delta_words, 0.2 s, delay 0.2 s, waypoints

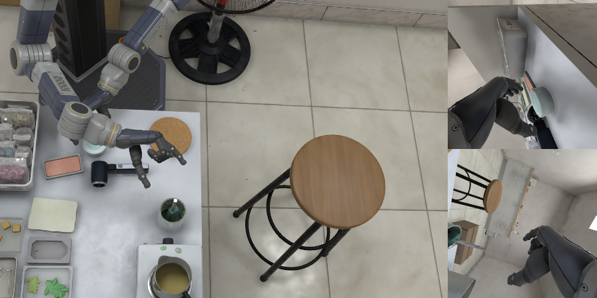R 65 1270 458, 58 31 -75, 81 -10 58, 59, tips 15 -4 124, 15 97 125, 6 43 74, -10 40 66, -22 39 60. L -124 1498 631, 20 57 -80, 97 0 24, 86, tips 15 4 124, 21 -97 126, 4 -97 125, -12 -98 122, -28 -98 106. Camera 1560, 15 91 38, 99 -16 0

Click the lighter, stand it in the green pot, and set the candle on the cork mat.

R left 1 up 1 tipleft 1 close 1t500500500i500500500m500500499r500500499l500500500 L down 25 tipaway 0 open 1t500500500m500500500r500500500l500500500
